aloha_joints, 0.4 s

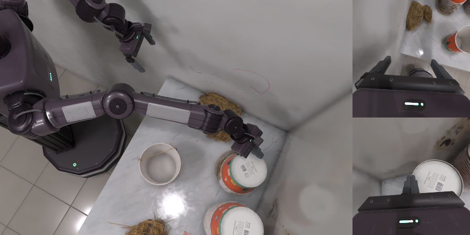R joints 101 4 129 33 17 33 69, 785 -532 229, 46 -57 -68, -80 -60 -5, 0. L joints 151 5 -127 102 -34 30 -18, 498 -70 323, 35 -24 -91, -57 -82 0, 110. Torso joints 650. Camera 439 -617 1262, 9 29 -95, 95 -30 0
[2.638, 0.090, -2.209, 1.786, -0.601, 0.526, -0.315, 1.00, 1.767, 0.078, 2.258, 0.583, 0.293, 0.577, 1.197, 0.00, 0.650]

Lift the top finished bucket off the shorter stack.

[2.639, 0.090, -2.209, 1.787, -0.601, 0.525, -0.314, 1.00, 1.830, -0.009, 2.137, 0.814, 0.457, 0.306, 1.143, 0.00, 0.650]
